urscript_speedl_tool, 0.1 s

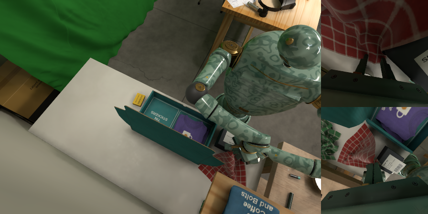R 373 873 149, 0 100 1, -29 -1 96, 2. L 492 1071 156, 0 100 0, -5 0 100, 36. Base. Camera 1864, 2 92 39, 100 -2 0

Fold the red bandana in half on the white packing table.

speedl(in_tool([0.000, 0.000, 0.000, 0.00, 0.00, 0.00]), a=5) # right
rq_move(245) # right
speedl(in_tool([0.000, 0.000, 0.000, 0.00, 0.00, 0.00]), a=5) # left
rq_move(172) # left
set_base([0.000, 0.000, 0.00])
